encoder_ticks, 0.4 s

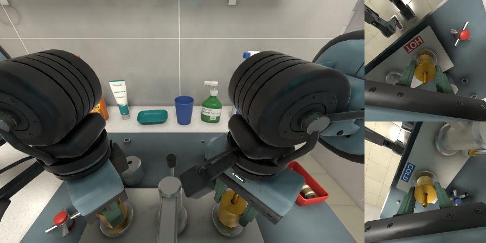R joints 138 30 -83 126 -69 93 -34, 349 -86 90, 0 0 -100, 75 67 1, 40. L joints 143 38 -87 130 -66 91 44, 348 124 92, 0 0 -100, 75 67 0, 41. Torso joints 352. Base. Camera 220 0 360, 82 0 -58, 0 -100 0
3623,2393,1104,3483,1267,3111,1659,40,3674,2479,1057,3522,1295,3086,2551,41,352,0,0,2048

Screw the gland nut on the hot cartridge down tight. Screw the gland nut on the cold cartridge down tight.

3682,2397,1040,3482,1292,3054,2207,31,3621,2477,1110,3524,1273,3124,1998,31,353,0,0,2048
